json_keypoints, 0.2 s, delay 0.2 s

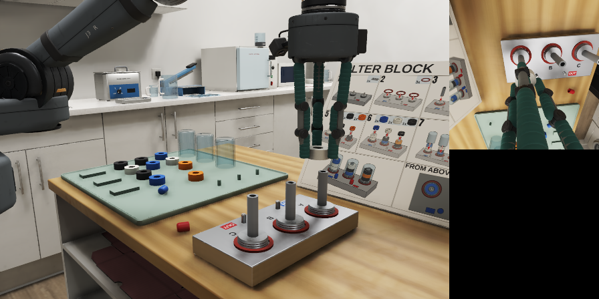R 531 -346 136, 0 0 -100, -77 -64 0, 33. Base. Camera 40 -687 267, 64 74 -22, 75 -66 -2
{"arm": {"points": [531.5, -346.1, 255.6, 551.6, -328.9, 135.6, 511.0, -363.1, 135.6]}, "base": [0.0, 0.0, 0.000]}

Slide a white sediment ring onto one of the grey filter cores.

{"arm": {"points": [532.0, -352.5, 240.1, 551.4, -337.4, 120.1, 514.3, -368.7, 120.0]}}
